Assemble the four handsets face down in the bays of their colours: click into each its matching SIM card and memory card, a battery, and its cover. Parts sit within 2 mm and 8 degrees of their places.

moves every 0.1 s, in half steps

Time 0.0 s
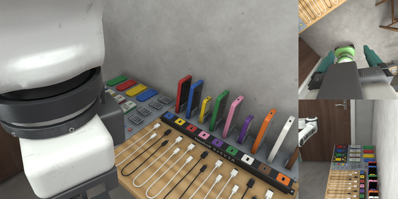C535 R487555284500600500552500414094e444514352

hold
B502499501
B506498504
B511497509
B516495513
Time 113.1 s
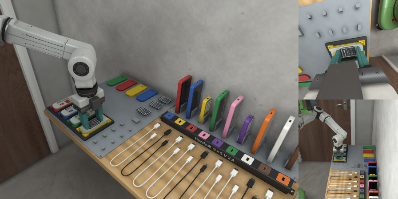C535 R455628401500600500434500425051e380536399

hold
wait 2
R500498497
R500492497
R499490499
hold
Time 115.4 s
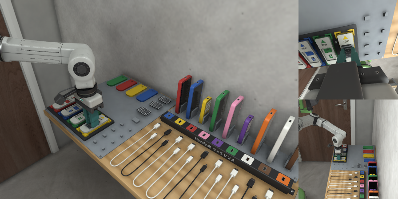C535 R455628400500600500574500433020e374553391

R499510499
R499504499
hold
hold
R499486499500500500538
R504472501e501480510
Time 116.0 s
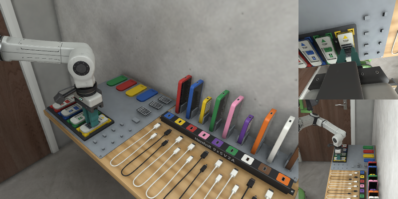C535 R455628400500600500574500433020e374552391

R527472513500502500500
R553486526
R577496536500504500500
R593498546
R601498549e601500538
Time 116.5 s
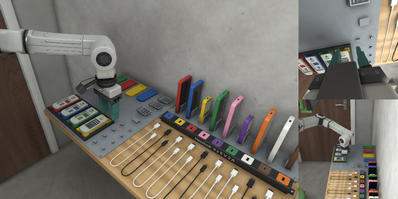C535 R472624409500600500573500432054e389551399

R601500549500502500500e603496534
R599500549e602494526
R594500548501502499500
R582504540501504499500
R565512532
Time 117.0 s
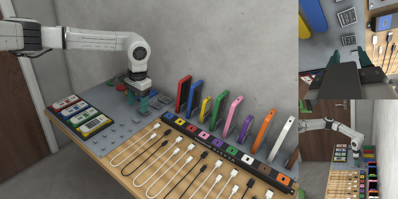C535 R495624420500600499572500430058e415551405

R541518522
R520522512501502499500
R507514504
hold
hold
R499500501
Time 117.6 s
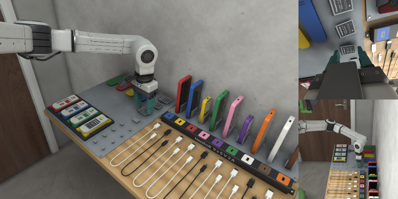C535 R501628423500600500571500429058e421553405

hold
R500504500
R500510500
R500514500
R500512500
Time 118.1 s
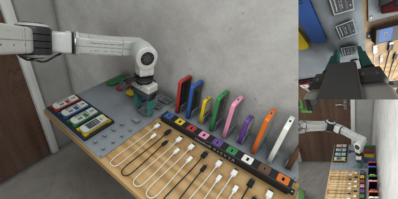C535 R500630423500600500571500429058e422554404

R500506500
hold
R499500499
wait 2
R500500500500500500487
hold
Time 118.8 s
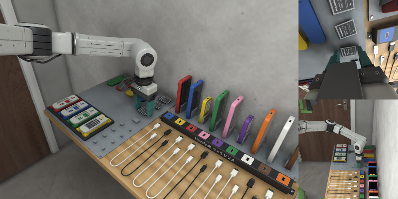C535 R500631423500600500571500429058e422554404

hold
hold
hold
hold
R500496500
R500488500
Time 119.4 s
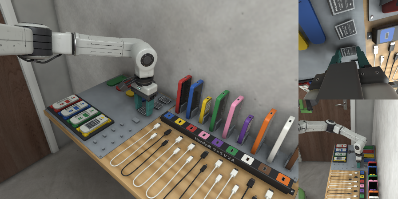C535 R500631423500600500571500429049e422554404

R499476499500502500500e496482507
R493470499500516500500
R484470496499530499500
R466478491499536499500
R451484490499538499500
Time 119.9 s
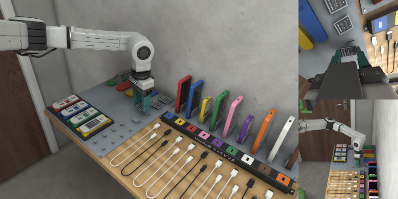C535 R498625422501600499560499420049e417550405

R439492487499538499500
R435496485499536499500e432490494
R432500485499536499500e432490491
R432500485499538499500e432490488
R432500485499538499500e434490487
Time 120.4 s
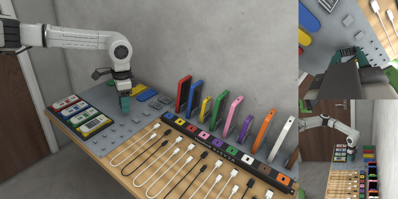C535 R480624418503600498526497403049e399548403

R432498485499536499500
R431500484499536499500
R432500482499538499500
R434500484499538499500
R435498485499536499500
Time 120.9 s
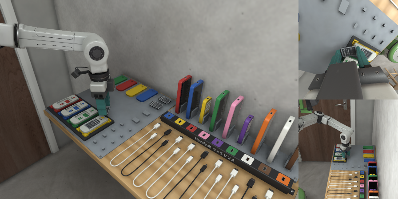C535 R462624414503600496492497400049e382546398

R436500487499536499500
R442500487499538499500
R449502488499538499500e462482481
R456502490499538499500
R463506491499536499500
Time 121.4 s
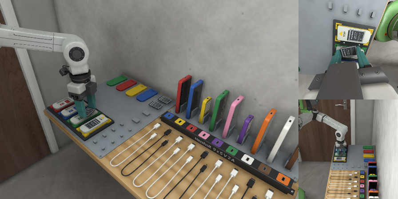C535 R447624411503600494458496409049e370542392

R472508494499536499500
R483510497499538499500
R490510498499536499500
R496506499499522499500
hold
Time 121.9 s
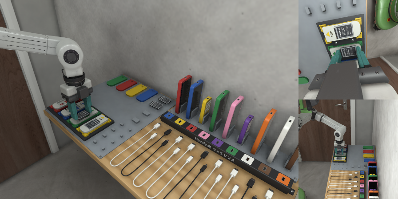C535 R443626410503600492433496426049e367541390

hold
R500506500
R501510501
R500508503501500501500
R500502506
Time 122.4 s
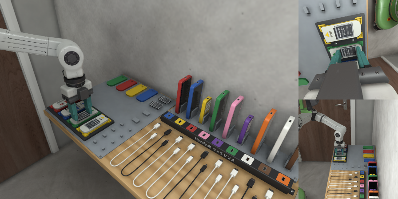C535 R443628411502600492433496426049e368542390

R500500508
R500500511
R500502508504500501500
R500502506510500502500
R501504504511500503500
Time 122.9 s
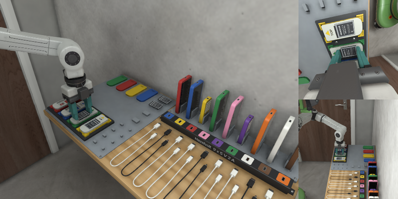C535 R443628412501600495433497426049e368542391

R500504503511498503500
R501504499
R501502496
R501502496
hold
